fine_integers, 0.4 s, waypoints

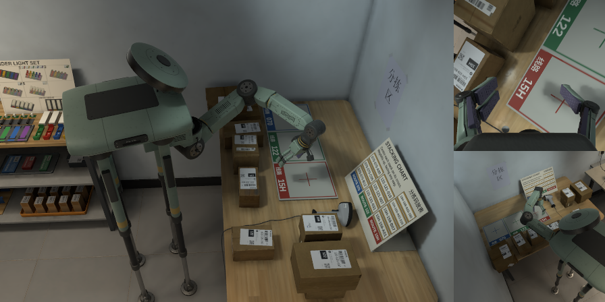R 664 -147 143, -24 29 -92, 95 25 -17, 110. Base. Camera -34 -1282 1438, 24 69 -69, 94 -33 -1
66375,-14688,14288,-17223,-21517,-1099,10961,0,0,0

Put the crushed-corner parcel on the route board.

64353,-8905,15125,-11732,-24530,-1136,10963,-5,5,4
